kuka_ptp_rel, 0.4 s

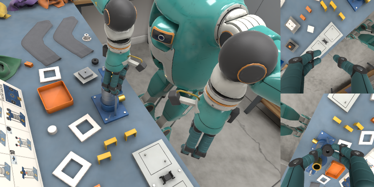R joints 118 14 -77 81 100 -87 53, 383 154 174, 0 0 -100, 78 62 0, 22, tips 0 -20 144, 12 19 146, -12 19 145. L joints 6 93 35 120 -75 110 -100, 314 425 243, 0 0 -100, -72 -70 0, 30, tips 0 24 145, 12 -24 147, -12 -24 147. Torso joints 449. Base. Camera 560 542 629, -38 -55 -75, -88 45 12

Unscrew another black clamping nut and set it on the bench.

R: PTP_REL {A1 -1.63, A2 -0.38, A3 1.70, A4 0.11, A5 -1.80, A6 -1.48, A7 -47.52}
R: GRIP(6.8)
L: PTP_REL {A1 -0.12, A2 -0.04, A3 -0.34, A4 0.01, A5 -0.15, A6 -0.20, A7 -0.10}
L: GRIP(30.7)
SET_torso({t1 1.0})
